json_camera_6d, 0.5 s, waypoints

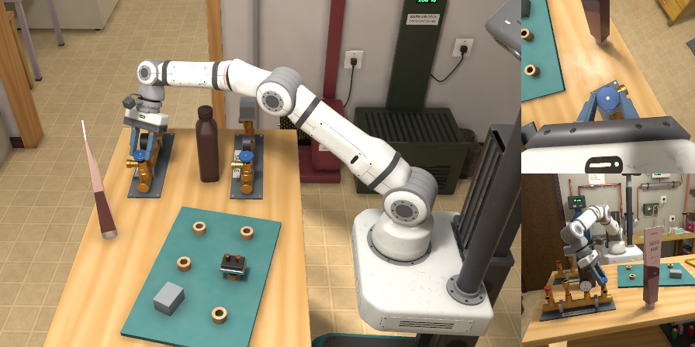R -331 -55 1489, -20 95 23, -92 -27 29, 39. Base. Camera 1035, 0 -77 -64
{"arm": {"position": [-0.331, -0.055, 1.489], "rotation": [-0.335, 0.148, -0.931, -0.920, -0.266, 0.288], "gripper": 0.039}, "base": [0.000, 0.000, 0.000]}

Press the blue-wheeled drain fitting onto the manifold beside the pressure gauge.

{"arm": {"position": [-0.331, -0.055, 1.489], "rotation": [-0.344, 0.156, -0.926, -0.920, -0.252, 0.300], "gripper": 0.054}, "base": [0.000, 0.000, 0.000]}
